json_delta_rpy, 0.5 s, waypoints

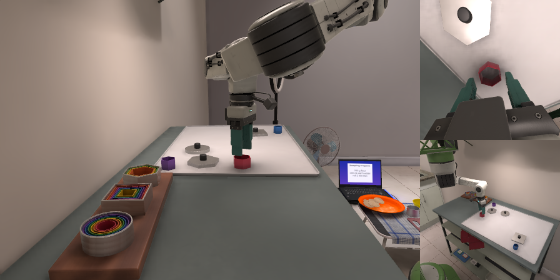R 601 22 60, 0 0 -100, -21 -98 0, 60. Base. Camera 446 818 289, 29 -92 -25, -96 -29 -3

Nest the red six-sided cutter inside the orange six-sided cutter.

{"arm": {"position": {"x": 1.0, "y": 0.7, "z": -19.6}}, "base": {"forward": 0.0, "left": -0.2, "turn_left": 0.0}}
